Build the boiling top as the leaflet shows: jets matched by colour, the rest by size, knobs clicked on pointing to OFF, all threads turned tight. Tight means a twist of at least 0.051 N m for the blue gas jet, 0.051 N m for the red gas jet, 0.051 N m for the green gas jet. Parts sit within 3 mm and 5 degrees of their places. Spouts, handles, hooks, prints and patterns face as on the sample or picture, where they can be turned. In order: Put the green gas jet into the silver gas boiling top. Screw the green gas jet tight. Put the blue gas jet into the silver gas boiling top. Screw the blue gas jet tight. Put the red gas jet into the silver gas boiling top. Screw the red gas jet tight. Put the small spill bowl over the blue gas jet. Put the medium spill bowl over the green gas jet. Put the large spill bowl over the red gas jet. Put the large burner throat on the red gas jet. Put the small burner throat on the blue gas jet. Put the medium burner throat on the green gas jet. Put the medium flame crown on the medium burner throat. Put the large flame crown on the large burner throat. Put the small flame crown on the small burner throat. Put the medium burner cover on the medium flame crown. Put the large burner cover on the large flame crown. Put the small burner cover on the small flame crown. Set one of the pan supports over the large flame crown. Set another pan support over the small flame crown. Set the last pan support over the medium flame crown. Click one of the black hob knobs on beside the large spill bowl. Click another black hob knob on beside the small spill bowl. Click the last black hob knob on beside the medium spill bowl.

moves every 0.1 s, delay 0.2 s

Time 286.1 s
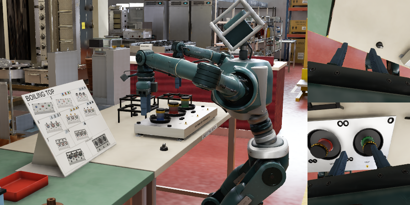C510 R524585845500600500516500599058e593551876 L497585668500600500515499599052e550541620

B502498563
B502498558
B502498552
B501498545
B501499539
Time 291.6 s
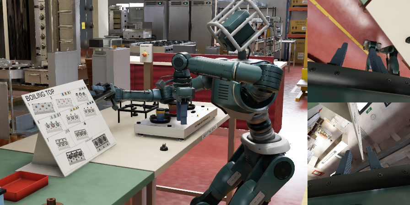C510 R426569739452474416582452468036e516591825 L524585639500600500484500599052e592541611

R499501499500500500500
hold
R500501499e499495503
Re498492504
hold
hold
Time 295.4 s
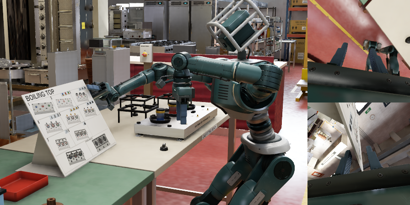C510 R422567727453474415582450470036e507561814 L523585639500600500484500599052e592541611

R500500501500500500464
Re500497499
hold
hold
hold
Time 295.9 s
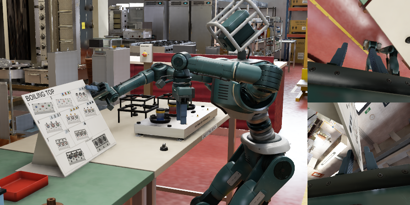C510 R422567727453474415582450470018e507560814 L523585639500600500484500599052e592541611

hold
hold
R499500500501501500500
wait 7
R495500508
R492500516
R489499521501502500500
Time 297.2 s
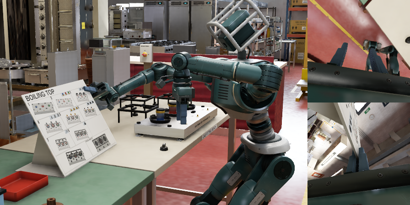C510 R422567727454473415582450471003e506560814 L523585639500600500484500599052e592541611

R490499521501503500500
R490499520
R490499520501503500500
R490499520
R490499519
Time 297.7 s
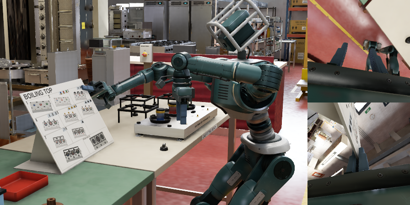C510 R418567737453474416581450470003e507560817 L523585639500600500484500599052e592541611

R493499512500503501500
hold
hold
hold
hold
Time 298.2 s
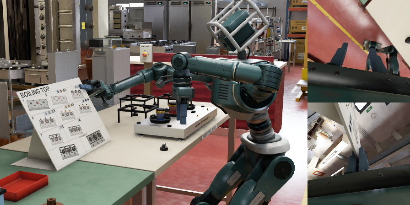C510 R415567743452474416581450469003e507560817 L523585639500600500484500599052e592541611

hold
R500498499
hold
hold
R500498499
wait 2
B498497500
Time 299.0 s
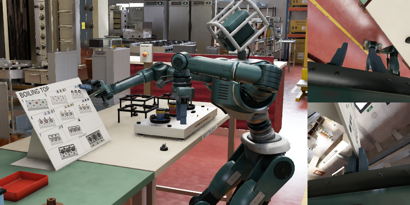C510 R415567743451474416581450468003e507560818 L523585640500600500484500599052e592541611

B494492500
B490485501
B487479501
B483474501
B480471501
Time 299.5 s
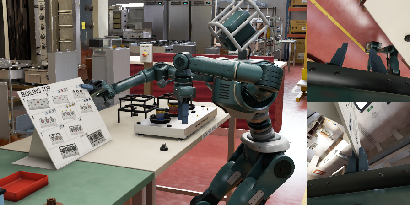C510 R418567749451475417580450468003e510560823 L527585647500600501484500599052e595541617

B478467501
B477465501
B476463501
B476463502
B476464502
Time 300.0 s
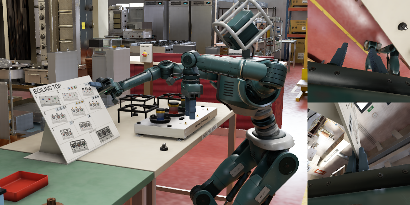C510 R425567767450475417580450467003e518560842 L535585664500600500483500599052e604541636

B478466501
R502498500 B480469501
B483473501
B485478501
B489484501
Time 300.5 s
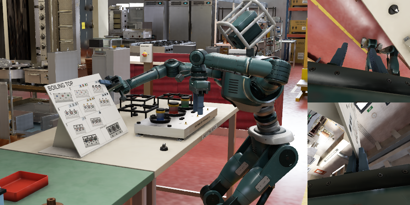C510 R434567785451476416580450468003e526559861 L544585683500600500483500599052e613541655

B493490500
B497495500
hold
hold
R500500500500500500527
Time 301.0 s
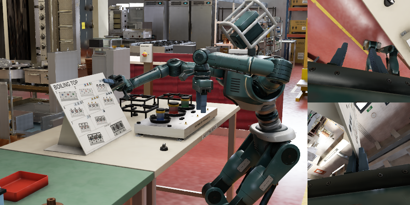C510 R436567790451475416581450468003e528560867 L546585688500600500483500599052e616541660

hold
hold
hold
hold
hold
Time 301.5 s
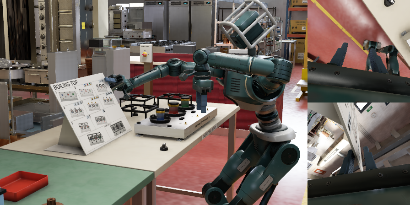C510 R436567790451475416580450468030e528559866 L546585688500600500483500599052e616541660

R501500501
R503499508
R506498517
R507498523
R507498523
R507498522
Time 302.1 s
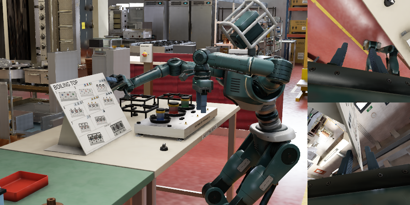C510 R438567795451475416580450468030e530558872 L547585688500600500483500599052e616541660

R507498521
R505498514
hold
hold
hold
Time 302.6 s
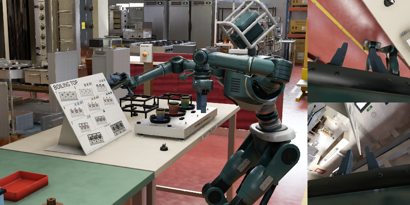C510 R441566804451475416581450468030e533557880 L547585688500600500483500599052e616541660

hold
hold
R500501501
R500502502
hold
hold
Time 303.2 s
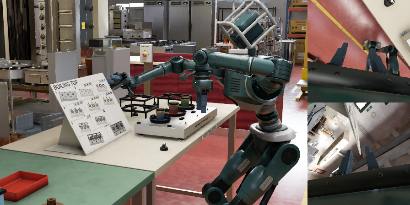C510 R441566804451475416581450468030e533557880 L547585688500600500483500599052e616541660

hold
R505500513504500499540
R511502527509501498540
R516503540513501498540
R518504544517500497532e526483536
R518504545519500497500e529485535
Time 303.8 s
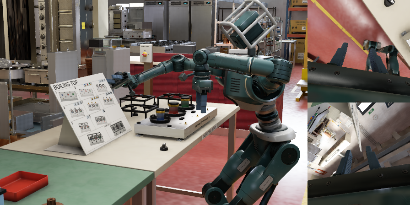C510 R444567812450483415579452463043e539552888 L546585688500600500483500599052e616541660

R518505544519500497500e528487530
R517505541520499497500e525486523
R516505539520499497500e522487518
R515505538520498496500e520488514
R515506538519498496500e517491512
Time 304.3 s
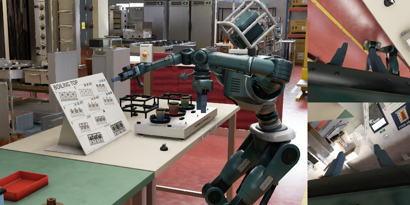C510 R454569834450515415577463449071e553545903 L547585688500600500483500599052e616541660

R515505538519498496500e515492510
R515505537519497496500e514496509
R515504536520496496500e511497507
R515505536520496496500e508497505
R515505536519496496500e507501505
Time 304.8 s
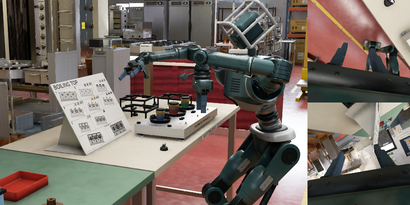C510 R463572856457549425578478441071e561542909 L546585688500600500483500599052e616541660

R515505536519496495500e505503504
R515506537519496495500e502503503
R515506537518495495500e500501501
R516507537518494494500e500502500
R516507537518494494500e499501500
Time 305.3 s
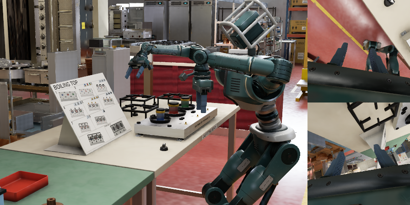C510 R470574873465573441580491441071e563543911 L546585688500600500483500599052e616541660

R516509538518494494500
R516511539518494494500
R517513539517494493500
R517516539517494493500
R517521540517493492500
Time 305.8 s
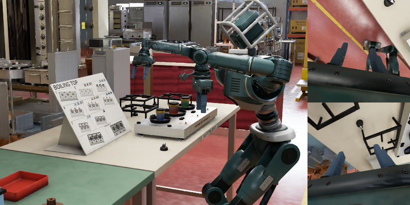C510 R479579893479591465586500449071e564543911 L546585688500600500483500599052e616541660

R517527539517493492500
R514534533515493492500e500513503
R511538526514494493500e499516503
R507533516510496494500
R503523506507497497500
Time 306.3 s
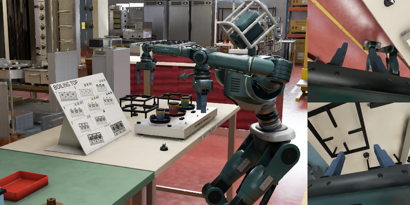C510 R487593912495600491592501460071e564547912 L547585688500600500483500599052e616541660

R501512501
R501505501501500499500
hold
hold
R499506497500500501500
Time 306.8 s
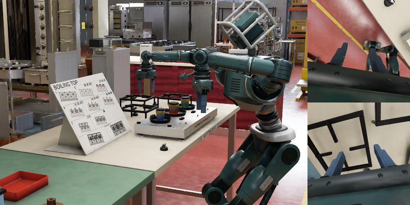C510 R488602916500600500593500463071e563548912 L547585688500600500483500599052e616541660

R499514496
R500521497
R500523500499500500500e501510502
R501518500e500509502
R500511500e501505501
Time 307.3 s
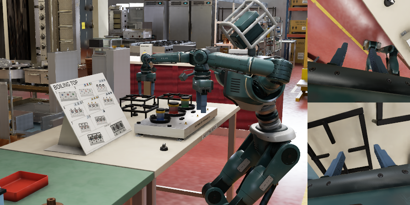C510 R488608914500600500593500463071e563551913 L546585688500600500483500599052e616541660

Re501501500
hold
hold
R500500500500500500460
R500500500500500500460
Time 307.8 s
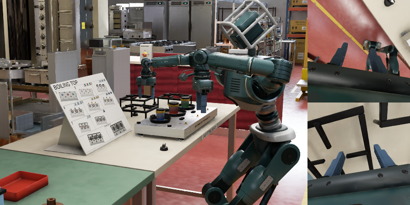C510 R488612914500600499593500463071e563552913 L547585688500600500483500599052e616541660

R500500500500500500460
R500500500500500500460
R500500500500500500490
R500500500500500500490
R500500500500500500490
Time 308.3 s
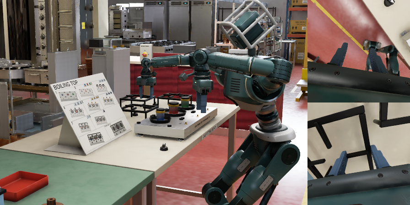C510 R488612914500600499593500463056e563552913 L546585688500600500483500599052e616541660

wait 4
R500495500
R500490500
R499483500
R499481499
R500485500
hold
hold
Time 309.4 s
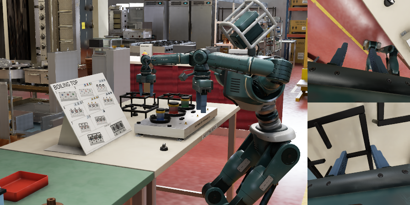C510 R488606914500600499593499463056e563551913 L546585688500600500483500599052e616541660

hold
R500484499501498501500
R501468496501494502500
R504454489500489502500
R509451481500485501500
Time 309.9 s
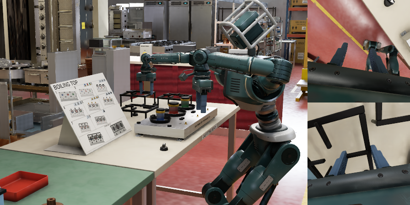C510 R488602914500600499594500465056e564549913 L546585688500600500483500599052e616541660

R513455471500482500500
R517462462501480501500
R518471454500478501500
R517478449500476500500
R517485446500475500500e499491497
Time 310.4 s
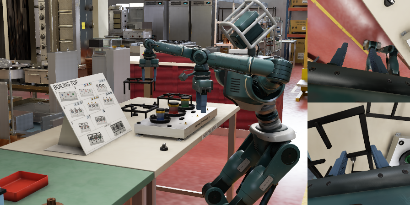C510 R495580900499600500600501495056e567545913 L546585688500600500483500599052e616541660

R519490446500476501500e499491497
R523494447499476501500
R527497448499475500500
R530499450499475500500
R533501451499475500500
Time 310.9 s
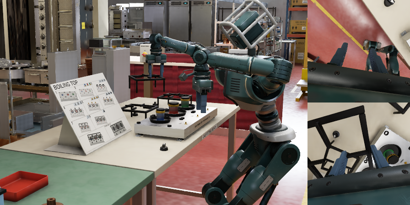C510 R505575873499600500592501539056e566542912 L546585688500600500483500599052e616541660

R532503451499475500500
R529506450499476500500e490489490
R526510449499478500500e486487486
R525515450499479500500e483489483
R523524454499481500500e482493482
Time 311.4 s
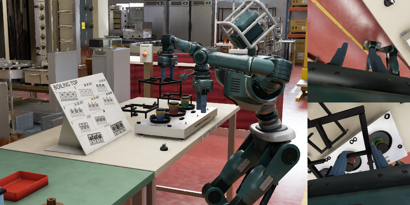C510 R521577848499600501566500575056e561537908 L546585688500600500483500599052e616541660

R519531461499484500500e482497483
R512532475498488499500e486503489
R506528488498492499500
R502517496
hold
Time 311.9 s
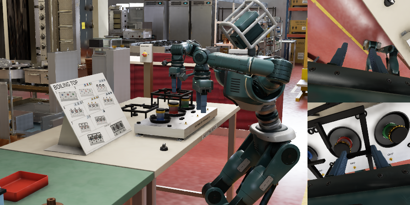C510 R531590829500600501542499591056e553537900 L546585688500600500483500599052e616541660

hold
hold
hold
R500501500
R501503500
R501504500
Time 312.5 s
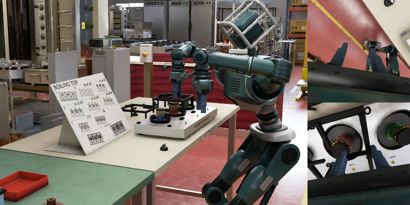C510 R531594829500600500540500591056e553537901 L546585688500600500483500599052e616541660

R501504500
R500504500
R500504500
R500503499
R500503499
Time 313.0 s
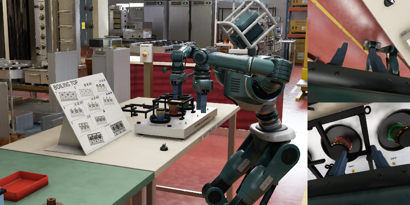C510 R531597829500600500541500591056e553539901 L546585688500600500483500599052e616541660

R500503499
R500503500
R501502500
R500501500499500500500
R500499500
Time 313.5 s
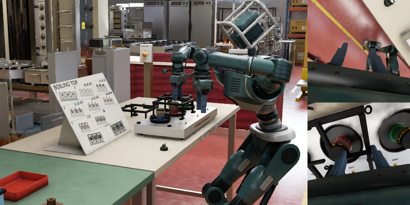C510 R531598829500600500540500591056e552539901 L547585688500600500483500599052e616541660

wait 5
R500500500500500500513
hold
hold
hold
hold
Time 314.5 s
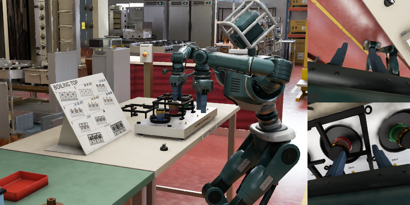C510 R531598829500600500540500592069e552539901 L546585688500600500483500599052e616541660

R501491500
R500479500
R484476499501500502500
R464483497502500504503
R449491496503500505500
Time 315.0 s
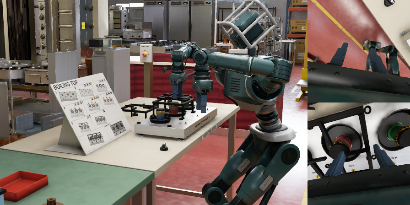C510 R531593829499600500540501592069e553537900 L547585688500600500483500599052e616541660

R445496496503500506500e484494479
R444499496503499508500e485494478
R443501496504499509500
R443505496504500509500
R444508496503500509500
